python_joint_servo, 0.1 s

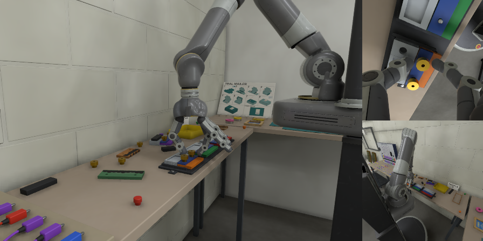R joints -21 33 31 120 -37 43 -154, 358 332 852, -4 -3 -100, -84 -54 5, 32, tips 0 -29 176, 30 124 157, 0 27 178, -30 123 159. Torso joints 738. Base. Camera -129 963 1085, 64 -75 -17, -76 -65 1
arm.servo_j([-0.363, 0.569, 0.544, 2.092, -0.652, 0.756, -2.684])
arm.gripper.move(0.032)
arm.move_thumb(0.000, -0.029, 0.176)
arm.move_index(0.030, 0.124, 0.157)
arm.move_middle(0.000, 0.027, 0.178)
arm.move_ring(-0.030, 0.123, 0.159)
torso.move(0.738)
base.move(0.000, 0.000, 0.000)

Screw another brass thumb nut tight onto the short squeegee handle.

arm.servo_j([-0.361, 0.571, 0.546, 2.090, -0.648, 0.760, -2.686])
arm.gripper.move(0.033)
arm.move_ring(-0.030, 0.125, 0.156)
